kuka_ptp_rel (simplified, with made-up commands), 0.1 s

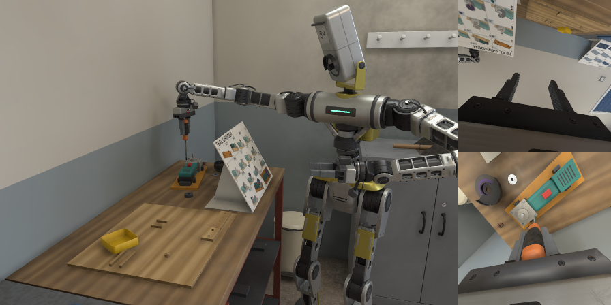R joints 70 97 -60 62 -92 100 -132, 255 -699 215, 0 1 -100, 99 12 0, 29. L joints 60 63 -89 128 -85 -14 149, 409 46 215, 50 -87 0, 87 50 0, 60. Torso joints 466. Base. Camera 1433 539 584, -74 -61 -27, -63 77 -1

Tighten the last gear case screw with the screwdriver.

R: PTP_REL {A1 -0.39, A2 0.05, A3 -0.24, A4 0.02, A5 0.36, A6 -0.54, A7 5.77}
R: GRIP(18.9)
L: PTP_REL {A1 0.02, A2 -0.02, A3 -0.01, A4 0.02, A5 0.16, A6 0.00, A7 -0.17}
